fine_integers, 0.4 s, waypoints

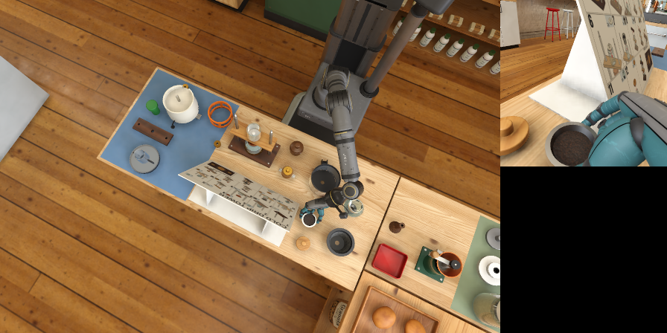R 642 150 44, 58 10 -81, 17 -98 0, 35, tips 13 6 105, 13 71 105, 6 36 58. Base. Camera 874 49 1346, -23 -15 -96, -46 89 -3
64195,15049,4446,-29254,-2582,-9595,3488,1290,640,10460,1294,7138,10549,565,3639,5812,0,0,0

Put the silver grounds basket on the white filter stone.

58398,13207,12446,-29254,-2576,-9590,2011,1378,1990,10374,1369,5853,10462,565,3639,5492,-2,6,-1
